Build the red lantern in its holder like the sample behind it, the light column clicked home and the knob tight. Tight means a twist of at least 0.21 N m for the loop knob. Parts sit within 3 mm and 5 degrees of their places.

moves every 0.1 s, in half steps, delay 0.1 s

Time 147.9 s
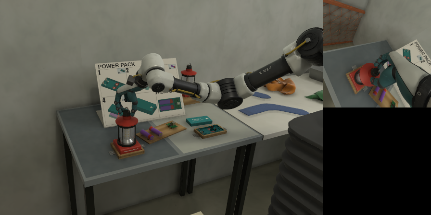C524 R471620510501600501411500545036t515521624i524572625m506573625r490541563l478540557e567599512

R502494498498390500500r500500502l500500501
R502494500496396500500r500500502
R500494502496404500500l501499501
R500494502496412500500
R498494500498414500500
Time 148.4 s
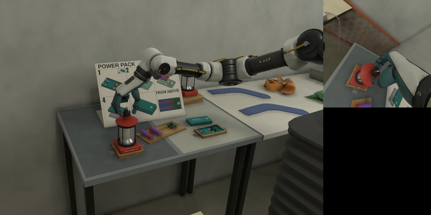C524 R471620510501600501408501461036t515522624i524572625m506572625r490541566l479539559e571584534

R500496502498414500500
R500496500498418500500
R502496500500424502500
R503494496500434502500
R505496495500452500500
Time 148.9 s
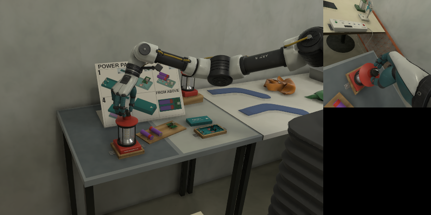C524 R470620511500600500452500412036t515522624i524572625m506572625r490541566l479539560e560580524

R505494495500470500500
hold
R506494501
hold
R506496499
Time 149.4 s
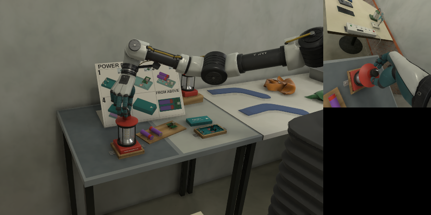C524 R470620510500600500469500405036t515522624i524572625m506572625r490541566l479539560e552575515

Rt500505500i500495500m500496500
hold
Ri500495500m500496500
Rt500499500i500495500m500496500
Rt500499500i500495500m500496500
